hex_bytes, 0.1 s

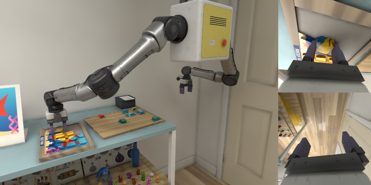R 381 347 1493, 0 100 0, 77 0 64, 94. L -424 395 885, 0 100 0, 87 0 49, 47. Base. Camera 1287, 0 23 97, 100 2 0

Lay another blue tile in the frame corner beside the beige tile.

8008008008008008000007F3821772800800839810800800800
